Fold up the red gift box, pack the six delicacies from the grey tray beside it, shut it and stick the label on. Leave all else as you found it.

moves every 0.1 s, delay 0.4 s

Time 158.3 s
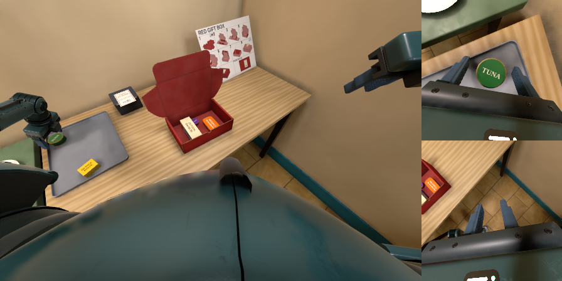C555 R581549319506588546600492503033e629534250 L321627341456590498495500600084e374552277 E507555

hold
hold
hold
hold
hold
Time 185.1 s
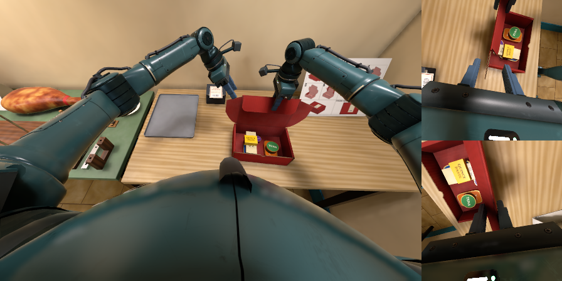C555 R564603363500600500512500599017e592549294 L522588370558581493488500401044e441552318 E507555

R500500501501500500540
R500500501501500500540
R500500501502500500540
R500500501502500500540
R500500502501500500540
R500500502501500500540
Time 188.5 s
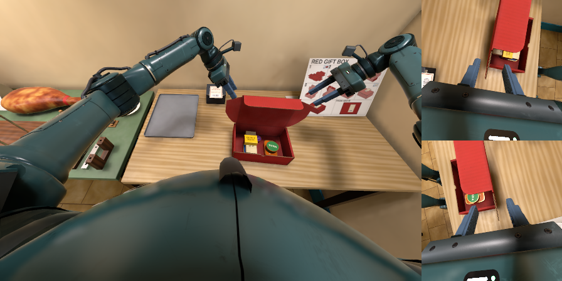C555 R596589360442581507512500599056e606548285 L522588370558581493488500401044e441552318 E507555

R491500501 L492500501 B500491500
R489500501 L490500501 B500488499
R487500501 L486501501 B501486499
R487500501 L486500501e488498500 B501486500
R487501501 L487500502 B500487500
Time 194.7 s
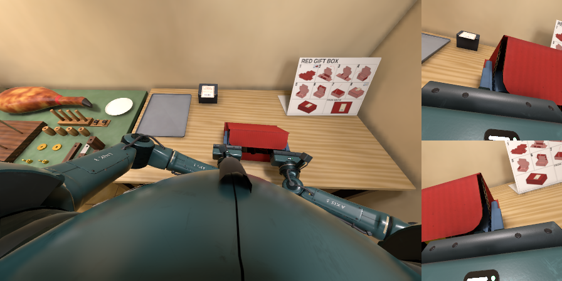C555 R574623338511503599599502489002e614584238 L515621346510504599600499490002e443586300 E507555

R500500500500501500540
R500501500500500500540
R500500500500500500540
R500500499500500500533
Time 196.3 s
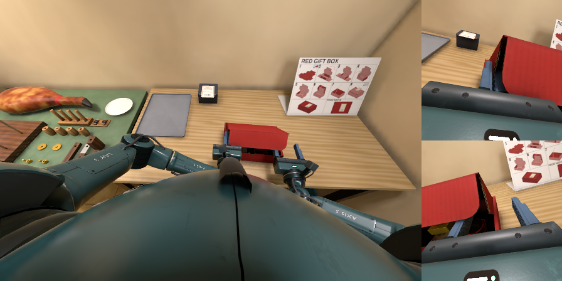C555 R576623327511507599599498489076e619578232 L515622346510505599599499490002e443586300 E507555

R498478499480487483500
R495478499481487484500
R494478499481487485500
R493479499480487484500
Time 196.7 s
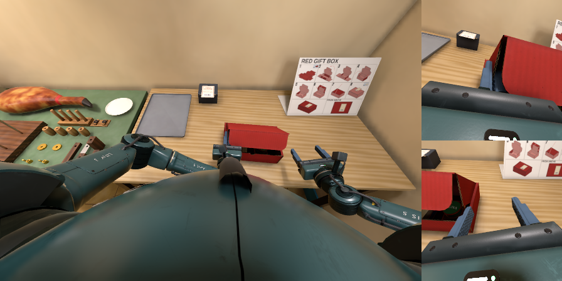C555 R589617320506540592596472506076e630553226 L515622346510505599600499490002e443586300 E507555

R491481499479486483500
R485484500478484483500
R471493505477479485500
R456502511476475488500e484531565
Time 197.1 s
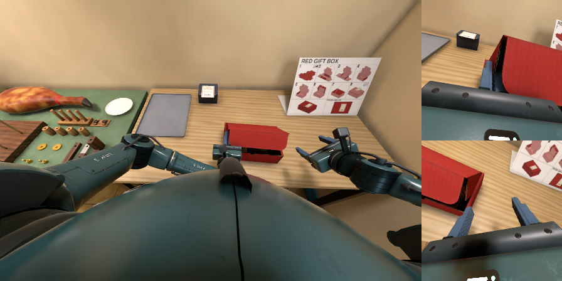C555 R588607320502563577583456534076e632543225 L515622346510505599600499490002e443586300 E507555

R447509514477474490500
R445512515479474491500
R446514515479475492500
R452515514481477493500
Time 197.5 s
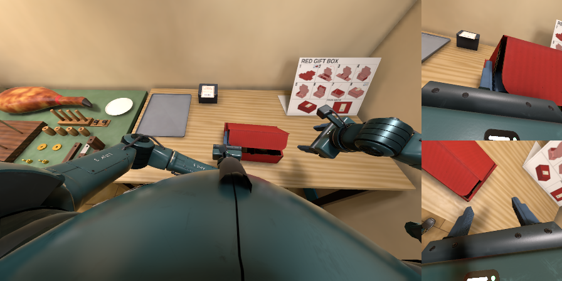C555 R581601321503584554559455567076e630549237 L515622346510504599600499490002e443586300 E507555

R471517512489486495500
R491518510
R501517510
R502514512
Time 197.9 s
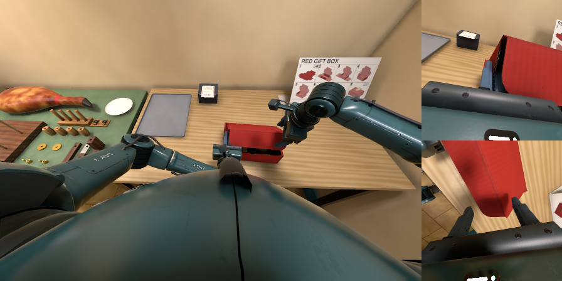C555 R558605328500597523522477595076e616560268 L515622346510505599600499490002e443586300 E507555

R501508509
hold
hold
L500499499501501499522
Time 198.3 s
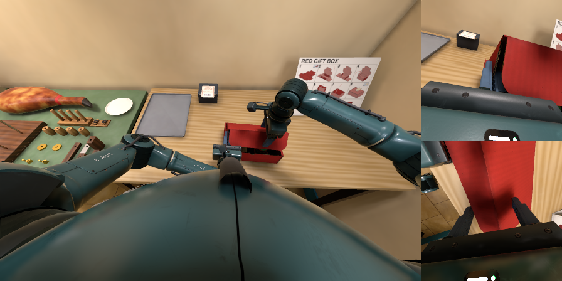C555 R550613332502599513509486599076e607563278 L515622346510505599600499490002e443586300 E507555

hold
hold
hold
L501500497
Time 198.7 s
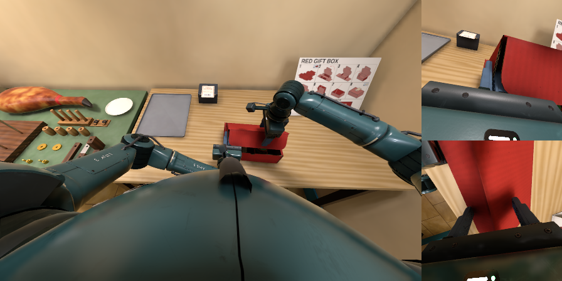C555 R551615334502599513509487599077e606564278 L515622346510505599600499490002e443586300 E507555

L500499482500499500500
L498498468
L494498464498499501500
L487497470496499504500
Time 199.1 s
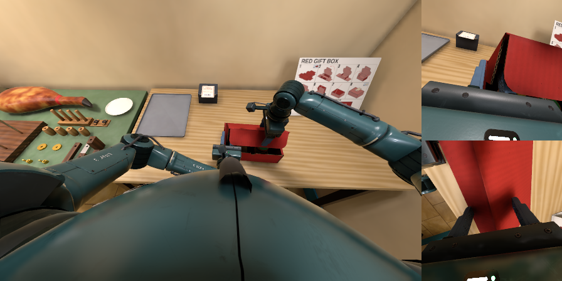C555 R551615335502599514509486599076e606564278 L515622346511504599599499489024e443586300 E507555

L477497482491500509500e473501498
L468498495487502513500
L464498501485503514500
L467498502487502513500
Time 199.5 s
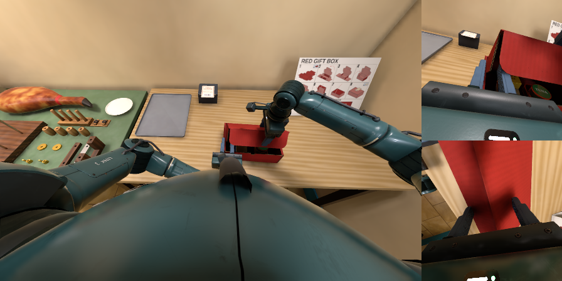C555 R551615335502599514509486599077e606563278 L514621335510505599600499490024e442589298 E507555

L480499501492501508500
hold
hold
R500500501500500500474
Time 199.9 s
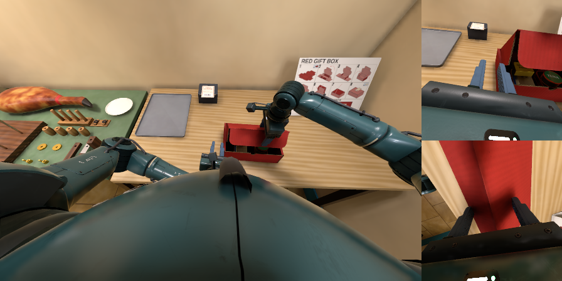C555 R551615335502599514509486599076e606564278 L502620330510524597598514486024e428587299 E507555

R501501505504500500500
R501503509508500500500
R501509504513500499500
R500514497516500498500
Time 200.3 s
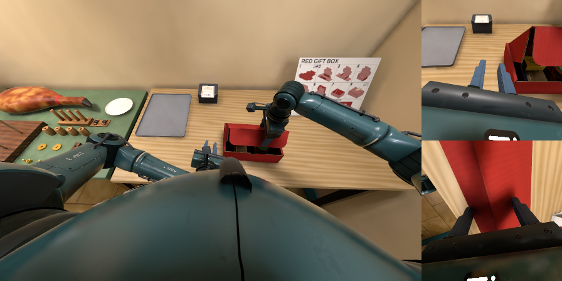C555 R551615335502599514509486599076e606564278 L497619330509531595597520484024e422584299 E507555

R500518493515500498497
R500520491511500499500
R499521490502500500500
R499520491493500501500
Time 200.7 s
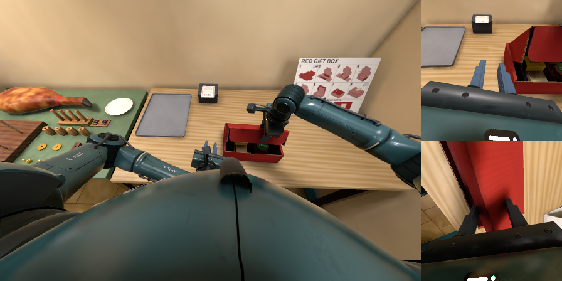C555 R551616337502597526509474596051e608565276 L497619330509531595597520484024e423584299 E507555

R500516493486500501500
R500512494482501501500
R500510496481501502500
R500510497481500502500
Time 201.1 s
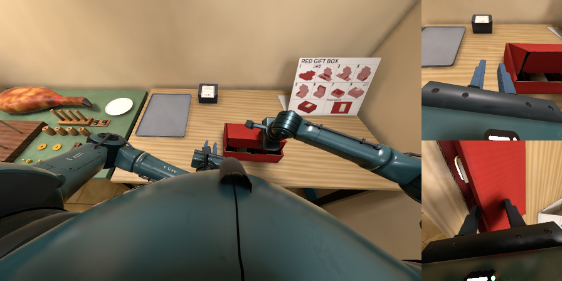C555 R551623334504591540508460591049e610569270 L497619330509531595597520484024e423584299 E507555

R500512498481500502500
R500516498481500501500e484500516
R500522498486500501500
R501527498
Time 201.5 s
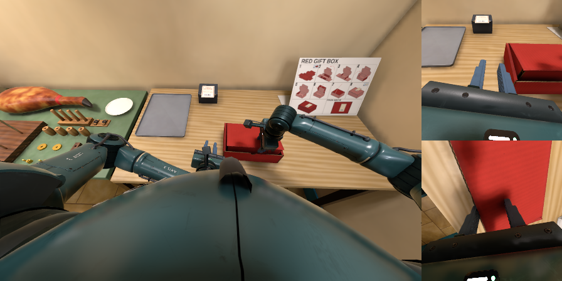C555 R550628331502598519510481598048e607569274 L497619330509531595597520484024e423584299 E507555

R501529497
R501526497
R500512497495500500500
R501503503499500500500 L501502503
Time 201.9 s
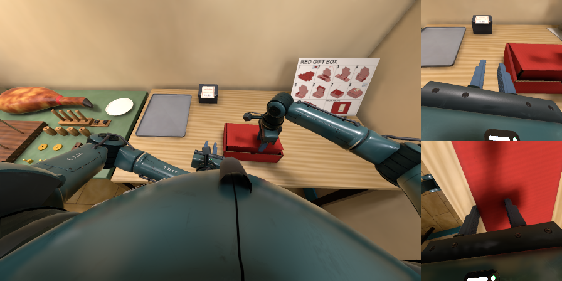C555 R551628333500600500510500600050e603568280 L497620331509530595597520485024e423584300 E507555

hold
hold
hold
hold
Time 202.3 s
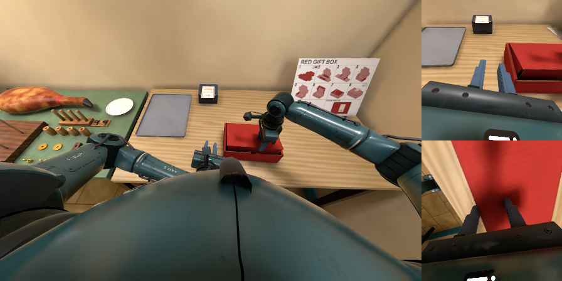C555 R551627332500600500510500600050e603567280 L497620331509531595597520484024e423584300 E507555

R500501498497500501527
R499499497496500501500
R499497497495499500500
R499495496495499500500
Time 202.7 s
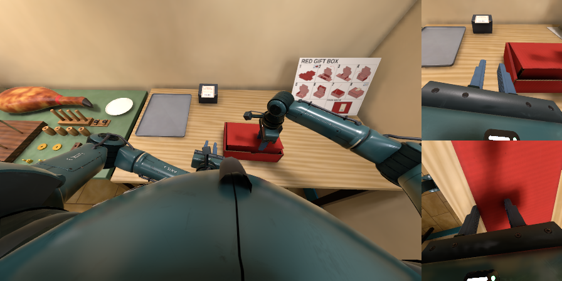C555 R551627333500600501510499600049e603567279 L497620330509531595597520484024e423584299 E507555

R499494496495499501500
R499494497496500501500
R500496498498500500500
hold
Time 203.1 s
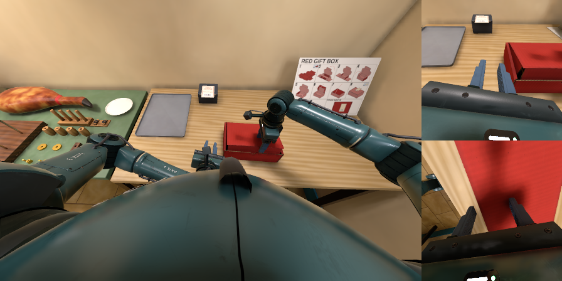C555 R550626331500600496509504599071e602567280 L497620330509531595597520484024e423584299 E507555

R500500500
hold
R500501500
R500508497498500500500
